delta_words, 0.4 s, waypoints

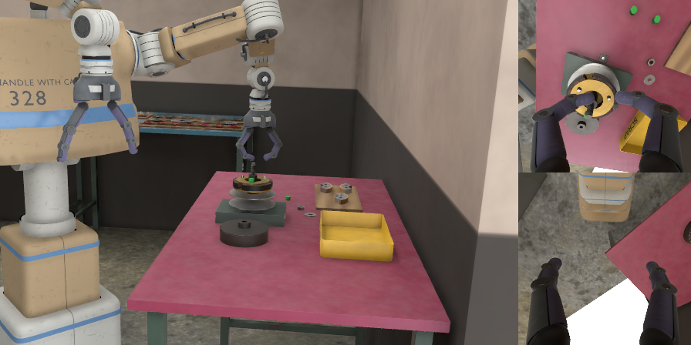R -306 233 1112, 0 100 0, 76 0 65, 126, tips 0 -74 146, 0 74 147. L 11 354 1618, 1 100 1, 96 -1 28, 27, tips 0 22 130, 0 -22 131. Base. Camera 513, 1 23 97, 100 -3 0

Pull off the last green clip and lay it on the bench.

R right 0 tipaway 0 L left 20 down 10 near 80 cw 21 open 1t500500500i500499500 B500500500
